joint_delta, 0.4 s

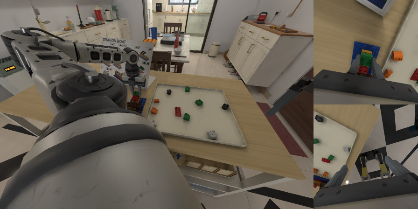R joints 111 9 -88 86 -69 96 -102, 402 27 263, 0 0 -100, 0 -100 0, 110. L joints 76 118 -92 111 91 -75 45, 203 551 68, 0 0 -100, 79 -61 0, 31. Torso joints 371. Base. Head 62 44. Camera 79 72 448, 34 63 -70, 88 -47 0

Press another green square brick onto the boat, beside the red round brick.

R505497503492504506497500 L495495492496499511500471 T495 B500500500 E499500
